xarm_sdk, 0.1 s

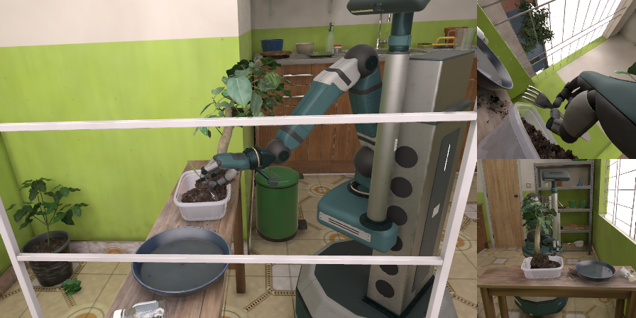R 259 546 103, 42 65 -64, 3 69 72, 0, tips 17 36 106, 19 55 108, 7 44 66. Camera -433 998 509, 71 -60 -38, -66 -75 -4
arm.set_servo_cartesian([258.7, 545.7, 102.7, 131.4, 15.6, 160.6])
arm.set_gripper_position(0)
arm.move_thumb(17.1, 36.5, 106.2)
arm.move_index(19.4, 54.8, 108.3)
arm.move_middle(6.5, 44.3, 65.6)

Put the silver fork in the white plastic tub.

arm.set_servo_cartesian([259.0, 546.2, 102.6, 131.3, 15.4, 160.7])
arm.move_thumb(17.6, 40.3, 104.2)
arm.move_index(19.6, 51.9, 106.7)
arm.move_middle(6.5, 44.3, 65.8)
